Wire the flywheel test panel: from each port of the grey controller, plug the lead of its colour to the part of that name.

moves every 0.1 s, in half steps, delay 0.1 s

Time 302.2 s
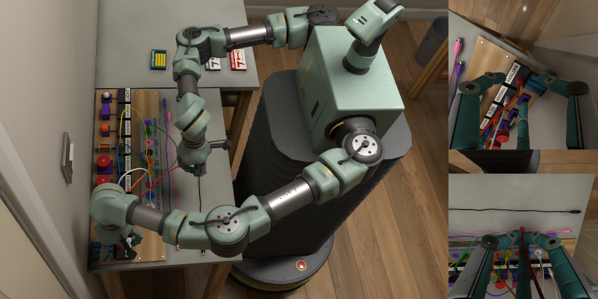C558 R518788410509600497459501409000t500488647i506505646m496504645e514737482 L468801358501600496459497409064t500537646i536479647m464480646e535730343

L503484497
L503484497
L503486497502500501500
L501484496
L501484496
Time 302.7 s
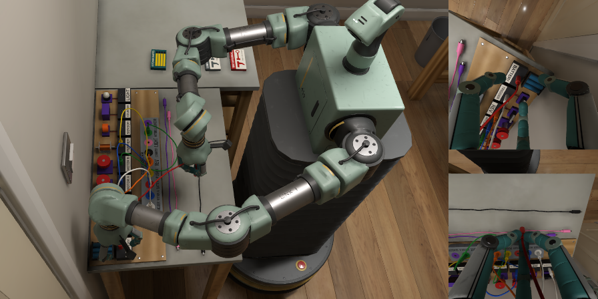C558 R518788410509600497459501409000t500488647i506505646m496504645e514737482 L468799357501600497459498409064t500537646i536479647m464480646e536729342

L501484498
L501484498
L501484496
L503484497
L503486497
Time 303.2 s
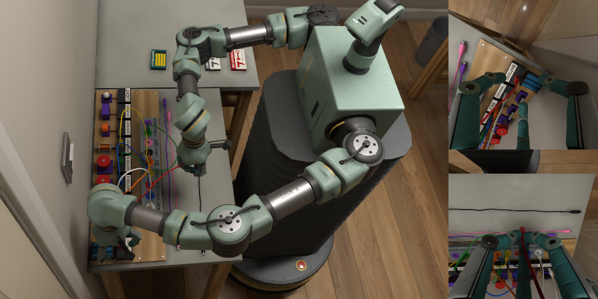C558 R518788410509600497459501409000t500488647i506505646m496504645e514737482 L467796355501600497459498409064t500537646i536479647m464480646e536727342

L503486499
L503486499
L503488499
hold
hold
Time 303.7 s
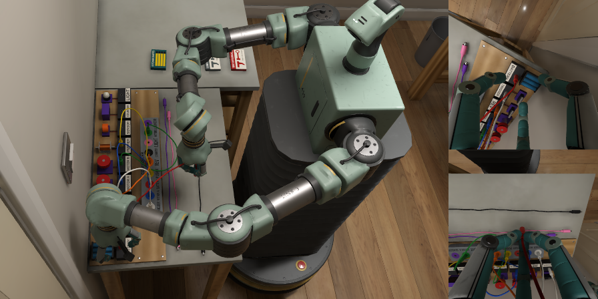C558 R518788410509600497459501409000t500488647i506505646m496504645e514737482 L467794355501600497459498409064t500537646i536479647m464480646e536726341

L503496503
hold
R501498503 L503494503t500506500i502499500m498499500
R493498502 L503484503501500503500t500511500i506496500m493496500
R480498504 L503470503501500504500m494496500
R456500504 L504444501500500506500
R435504503498498499500 L504420501499500508500
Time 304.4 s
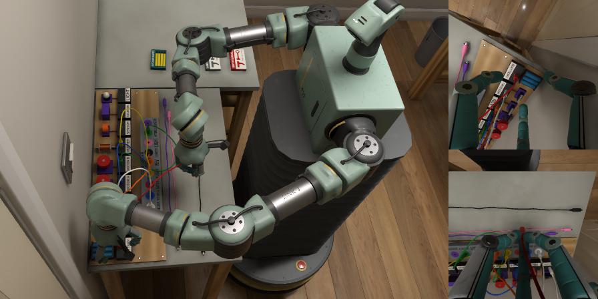C558 R515788410509600497459501409000t500488647i506505646m496504645e514736482 L467790355499600497459497409079t500548646i541476647m459476646e537724340

R414508504 L504396501498500512500
R401514506 L505382504497500514500
R399518505 L509378503497500514500
R408522504 L517384506498498512500
R425524502 L535404510500492506500
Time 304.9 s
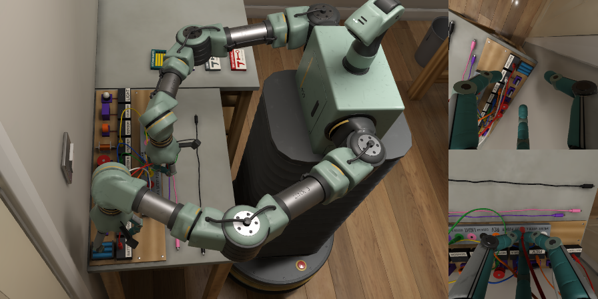C558 R494792411510599496459501409000t500488647i506505646m496504645e514734479 L468766355489599496460492409080t500548646i542476647m458476646e542710334

R442524501 L556426515502488501500
R464520500 L584454520502480494500
R480514502 L604476525504476489500
R493508502 L617494528503474484500
L619506528503472484500
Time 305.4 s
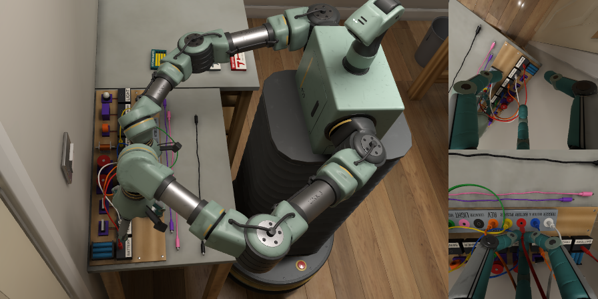C558 R485796411510599496460501409000t500488647i506505646m496504645e515735474 L486756359493600496473494404080t500548646i542476647m458476646e551705325

L617522528502474488500
L614538526501474492500
L604556525500476494500
L596570522501478498500
L588582522500480500500
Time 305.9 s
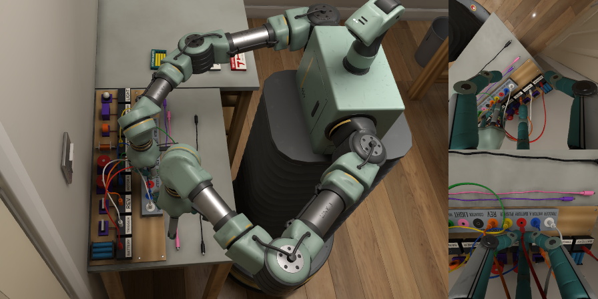C558 R485797411510599496460501409000t500488647i506505646m496504645e515735474 L510766364500600496492496400080t500548646i542476647m458476646e560712316

L584590520500482500500
L580592519500482500500
L576590518500484500500
L562580515500486500500
L547570512500490500500
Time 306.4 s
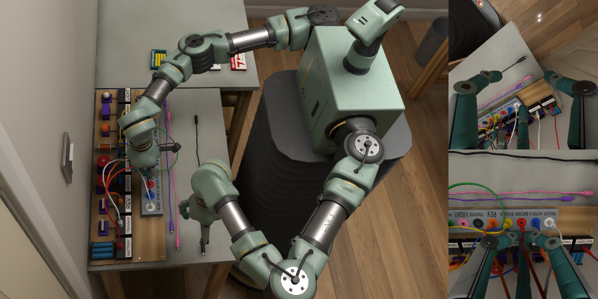C558 R485797411510599496459501409000t500488647i506505646m496504645e515735474 L527786367500600496506496400080t500548646i542476647m458476646e566725311

L528552510500494500500
L514534507
L507516504
hold
hold
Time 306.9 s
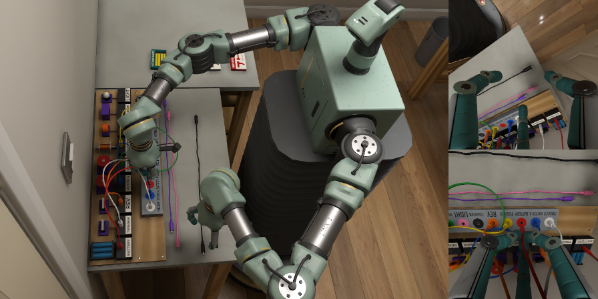C558 R485797411510599496459501409000t500488647i506505646m496504645e515735474 L531794368500600496508496400080t500548646i542476647m458476646e567730311

hold
Lt500490500i493504500m506504500
Li497502502m503502502
Lt500492500i497502502m503502502
Li497502502m503502502
Li496503501m504502501
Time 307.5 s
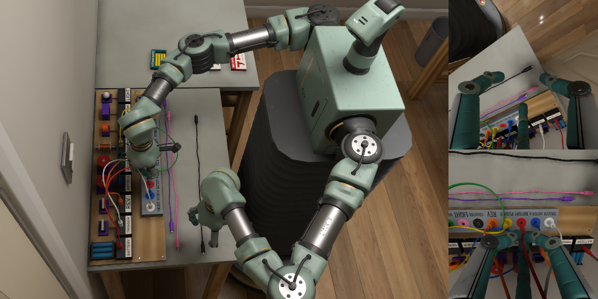C558 R485797411510599496459501409000t500488647i506505646m496504645e515735474 L531794368500600496508496400067t500538647i538478649m462478648e567730311

Li495503501m505503501
Li494503500m505503500
Li494503500m505503500
Li494503500m506503500
Li494504500m505503500
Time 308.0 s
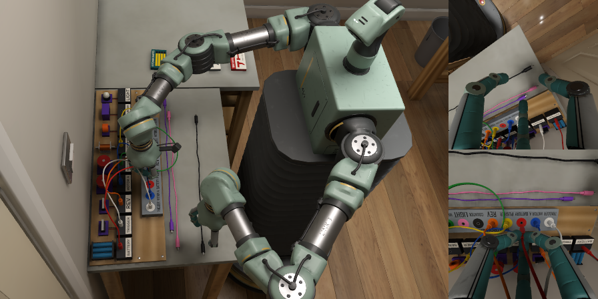C558 R485797411510599496459501409000t500488647i506505646m496504645e515735474 L531794368500600496508496400055t500538647i529483649m470482649e567730311

Li494504499m505503500
Li494504499m506503500
Li494504499m506503499
Li494503499m506504499
Li494503499m506504499
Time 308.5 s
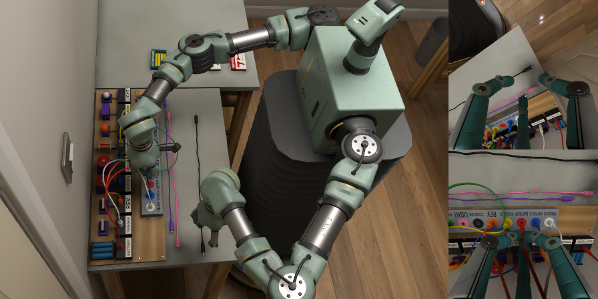C558 R485797411510599496459501409000t500488647i506505646m496504645e515735474 L531794368500600496508496400043t500538647i521488648m477486649e567730311

L501498503i494503499m506503499
L499498502i494503499m506503499
Li496502499m505503499
hold
hold
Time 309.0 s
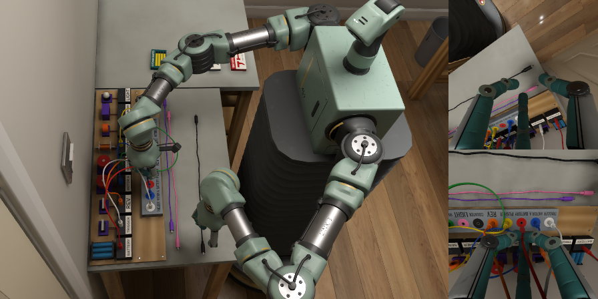C558 R485797411510599496459501409000t500488647i506505646m496504645e515735474 L530794368500600496508496400031t500538647i514492647m486492647e567730311

R503506503
R503518503
R503530503
R501536503
R501532503
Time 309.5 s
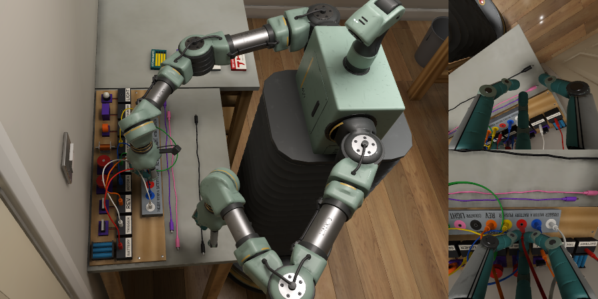C558 R485802411510599496459501409000t500488647i506505646m496504645e516738474 L530794368500600496508496400030t500538647i513492647m486492647e567730311

R503526503
R504516501
R503514503
R503514503
R503516503
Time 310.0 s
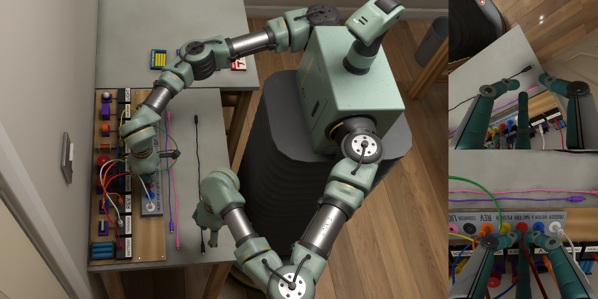C558 R485806411510599496459500409000t500488647i506505646m496504645e517741473 L530794368500600496508496400030t500538647i513492647m486492647e567730311

R504520501
R503524503
R503526503
R505528504
hold
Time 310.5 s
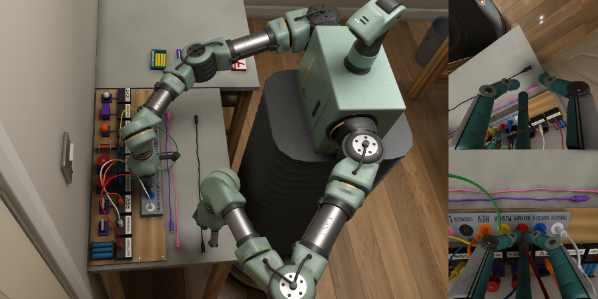C558 R484808411509599496459500409000t500489647i506505646m497504645e517742472 L530794368500600496508496400030t500538647i513492647m486492647e567730311

R505514504
R505510504
R505504504
hold
hold
hold
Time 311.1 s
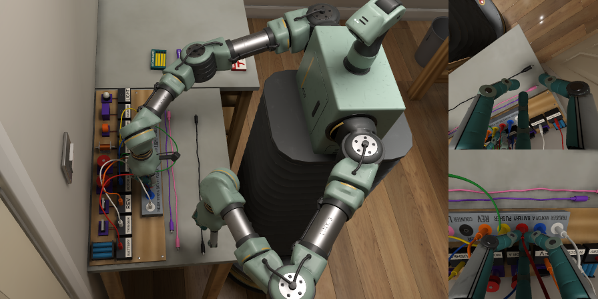C558 R485808411510599496459500409000t500489647i506505646m496504645e517742472 L530794368500600496508496400030t500538647i513492647m486492647e567730311

R503504503t500496499i504502500m496502500
hold
Rt500495499
Rt500495499i504502500m496502500
Rt500495499i504501500m495502501
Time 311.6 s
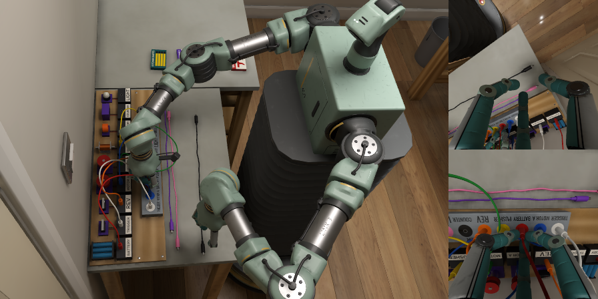C558 R485809411510599496459501409009t500483645i510508646m494506644e517743472 L530794368500600496508496400030t500538647i513492647m486492647e567730311

Rt500494500i504502500m494502502
Rt500492501i502501501m494503503
R503496503t500491501m495501502
Rt500491501i500499501
Rt500491501i500499500m498500501
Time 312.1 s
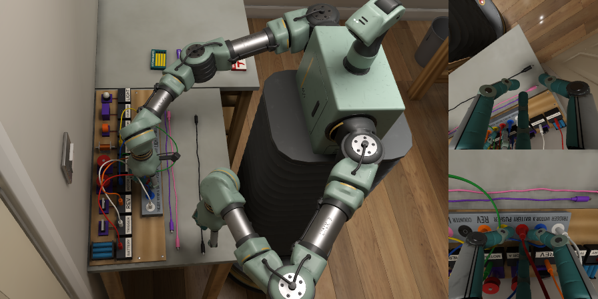C558 R485809411510599496460501409023t500471646i513509647m488508646e517743472 L530794368500600496508496400030t500538647i513492647m486492647e567730311

Rt500491501
Rt500494500
hold
hold
R505494504
R504490506501502503500
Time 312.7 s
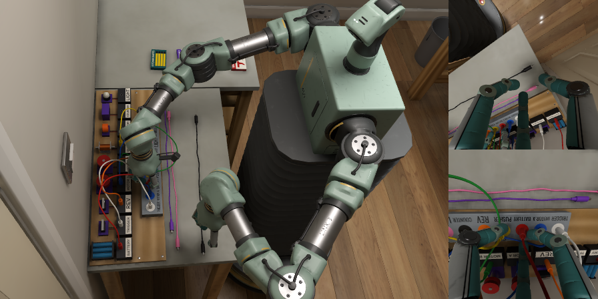C558 R485809411510599496460501409029t500463646i513508646m488508646e517743473 L530794368500600496508496400030t500538647i513492647m486492647e567730311

R506486508
R506484508
R506484508
R506484508
R506486508499500502500
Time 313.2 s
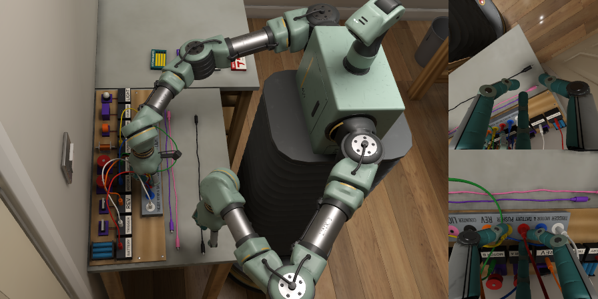C558 R485806412509600497459501409029t500463646i513508646m487508646e516741475 L530794368500600496508496400030t500538647i513492647m486492647e567730311

R506486508
R504486508
R504484508
R506484508
R506484508502500501500
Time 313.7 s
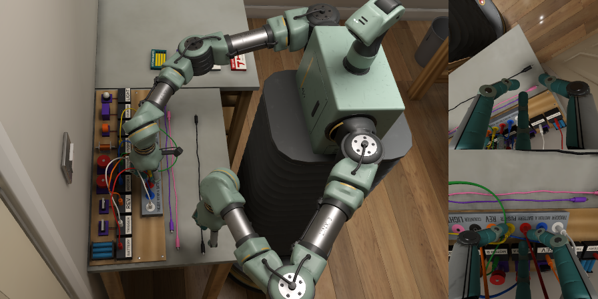C558 R486804413508600497459500409029t500463646i513508646m487508647e515740477 L530794368500600496508496400030t500538647i513492647m486492647e567730311

R506486508
R506486508501500503500
R506486508
R506484508
R504484508
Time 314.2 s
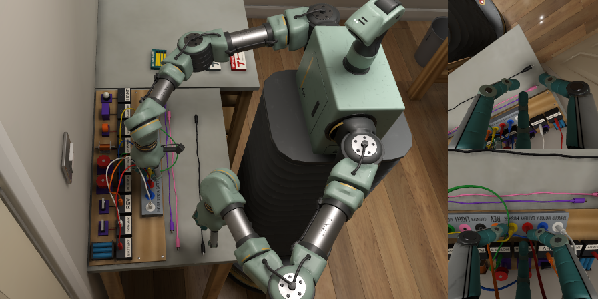C558 R486801414507600498459501409029t500463646i513508646m487508647e515738479 L530794368500600496508496400030t500538647i513492647m486492647e567730311

R504486508
R504486508499500502500
R506486508
R506484508
R506484508
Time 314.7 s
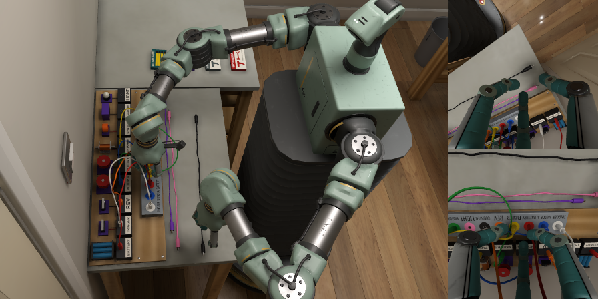C558 R487798416506600497459500409029t500463646i513508646m487508647e514737481 L530794368500600496508496400030t500538647i513492647m486492647e567730311

R506484508502500501500
R506486508
R504486508501500503500
R504486508
R506486508
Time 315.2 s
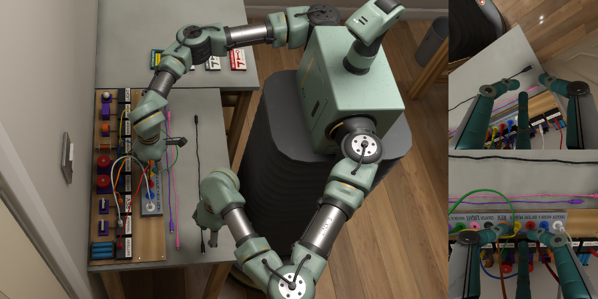C558 R487796417505600498459500409029t500463646i513508646m487508647e513735483 L530794368500600496508496400030t500538647i513492647m486492647e567730311

R506486508
hold
R503492503
hold
hold
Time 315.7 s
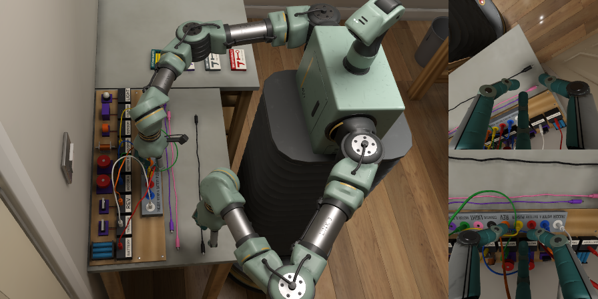C558 R488794418505600498459500409029t500463646i513508646m487508647e513734484 L530794368500600496508496400030t500538647i513492647m486492647e567730311

hold
hold
R516496503
R530494506
R558490509
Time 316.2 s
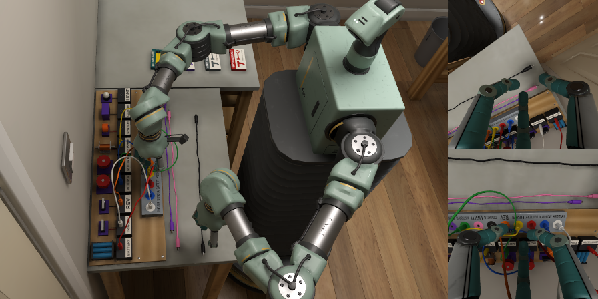C558 R489794418505600498459500409029t500463646i513508646m487508647e513734485 L530794368500600496508496400030t500538647i513492647m486492647e567730311

R580484513e498514529
R602482516500498500500
R610482525
R600488543500494500500 L502498505
R578494563502490501500 L502502513
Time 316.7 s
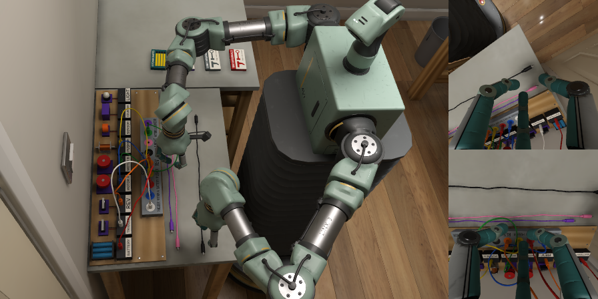C558 R508791421504600498460500408029t500463646i513508646m487508647e513737493 L530794368500600496508496400030t500538647i513492647m486492647e567730311

R548504588502482501500 L499510534
R526512608502478501500 L496520556
R511518622502476501500 L494532578
R507520629502474501500 L491540588498498499500
R505518628504474501500 L486546578
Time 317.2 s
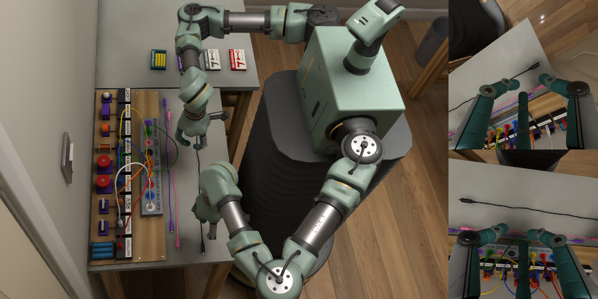C558 R516793442503600500473500404029t500463646i513508646m487508647e514738515 L529799378500600496508496400030t500538647i513492647m486492647e557735319

R505518628504474501500 L477544554
R505518627503474503500 L464536526
R505518627503474503500 L449526506
R505518627504474501500 L436518495
R504520624504474501500 L429514492
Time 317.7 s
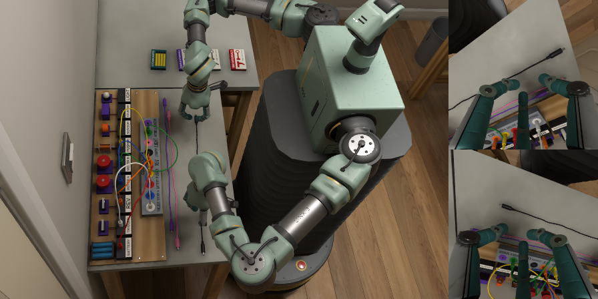C558 R517798471501600502493502400029t500463646i513508646m487508647e524736542 L521807387501600495509495401030t500538647i513492647m486492647e550741327

R502526613504476501500 L426510494
R497530594502480501500 L430508493
R487534563502486501500 L443504493
R473532535 L458504494
R456526512 L476500496
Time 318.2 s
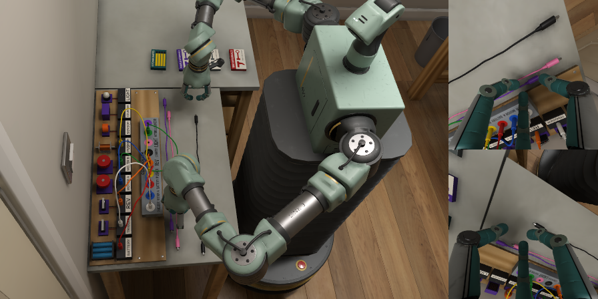C558 R516805492500600504509504400029t500463646i513508646m487508647e535736557 L506810385501600495509495401030t500538647i513492647m486492647e546741331

R441518499 L491500497
R433512492 L498498499
R429510491
R433508492
R439506494e476498466
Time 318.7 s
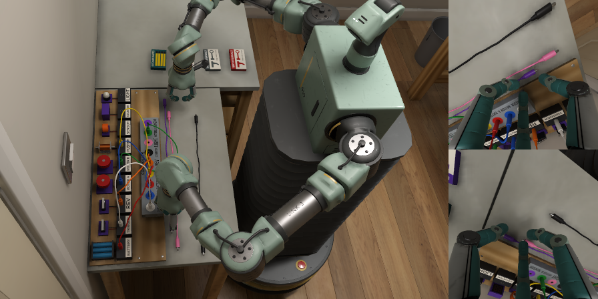C558 R500809492500600504509504401029t500463646i513508646m487508647e531737552 L504810385500600495509495401030t500538647i513492647m486492647e545741332

R451504494e480498472
R465502497e484496478
R482502496
hold
hold
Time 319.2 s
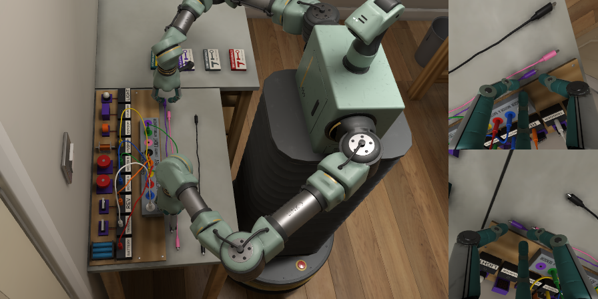C558 R493810491500600504509504401029t500463646i513508646m487508647e528737548 L504810385500600495509495401030t500538647i513492647m486492647e545741332

R502496501
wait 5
R503498499 L503498499
L503498497
hold
hold
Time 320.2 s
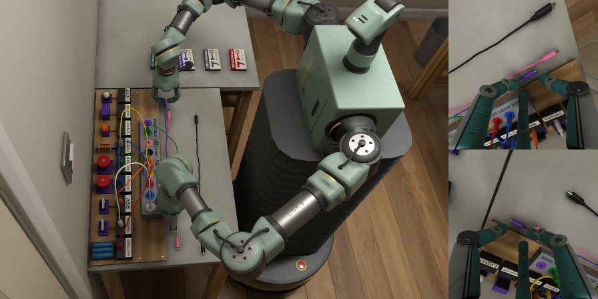C558 R493810491499600504509504401029t500463646i513508646m487508647e528737548 L504810385500600495509495401030t500538647i513492647m486492647e545741331

hold
R506502494 L503502497502500507500
R512508485498498499500 L505508491502500513500
R520520473496498499500 L508518482502500524500
R525528464496498501500 L510524476504500533500
R525534464496498501500 L510530476503500535500
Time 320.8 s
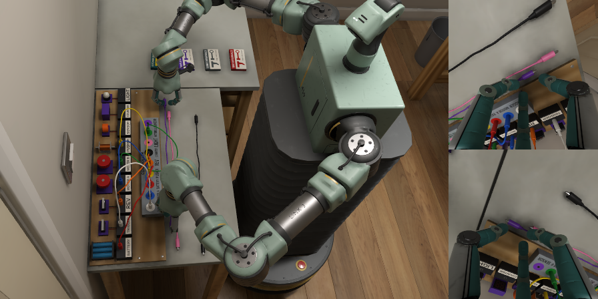C558 R495814487500600502510502401029t500463646i513508646m487508647e528739546 L504813382488599496510498400030t500538647i513492647m486492647e551744327

R523532470496498501500 L509530480502500530500
R517530482 L508528488e524518485
R513526492 L508524496501500509500
R517516500 L513514500
R525510502 L522508503501500498500
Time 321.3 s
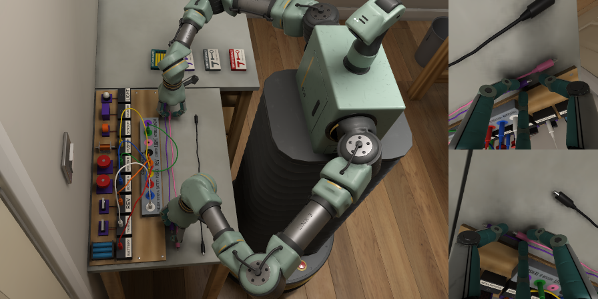C558 R498820482500600500511501401029t500463646i513508646m487507646e528745544 L505819380474597498510500400030t500538647i513492647m486492647e557748322

R532502505 L528502503501500492500
R536500506 L532500505501500484500
R532494505 L528496503503500473500t500499500
R523486506m499500500 L520488505503500467500m502500499
R504478512499500504500 L504476512500500468500
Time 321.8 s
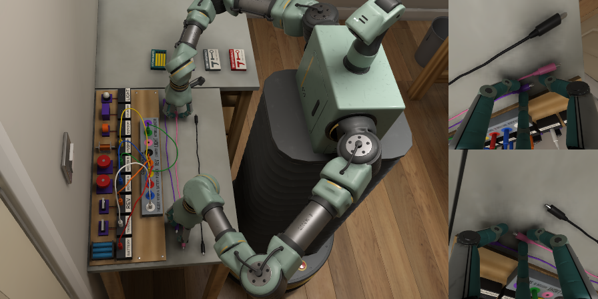C558 R505820483499600500511500401029t500463646i513508646m487507647e530745547 L512820380488599499510500400029t500537647i513492646m486492647e556747323

R487474521499500510500 L493468521498500474500m503500499
R470480532498500518500 L487470525495500484500m501500500
R463488540498500525500 L489478526494500492500m499500500
R459494545497500528500 L494488517
R462498544497500528500 L499494510
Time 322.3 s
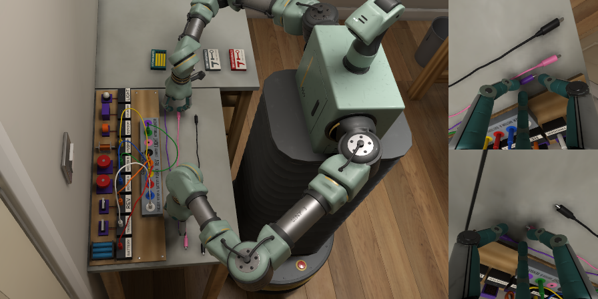C558 R498817490486599499511500401030t500463646i513508646m486507646e534743554 L510815385500600496509496401028t500537647i513492646m487492646e548743329

R467504535499500523500 L500496500498500499500
R474510525499500516500 L500498500
R489514513499500510500
R504516506499500504500
R516510501501500498500
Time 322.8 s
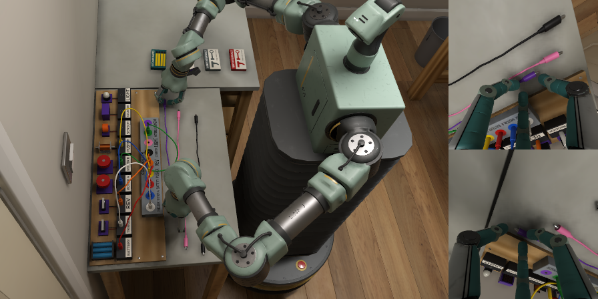C558 R493819495474597497511500401030t500463646i513508646m486507646e539745558 L509815385501600496510496401029t500537647i513492646m487492646e548743330

R523504501501500490500
R520498503503500478500
R513492500505500468500
R503480491505500466500
R496470482508500471500e454472455
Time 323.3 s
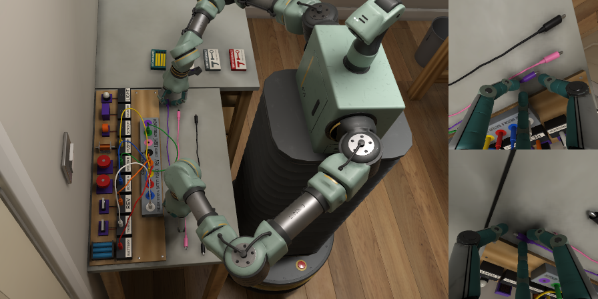C558 R497820496488599499511501401030t500463646i513508646m485507647e535743555 L510815385501600496509496401029t500537647i513492646m487492646e547743330

R493468472509500480500e455472453
R493474470508500490500
R497484478
R499492489
R501496496502500501500
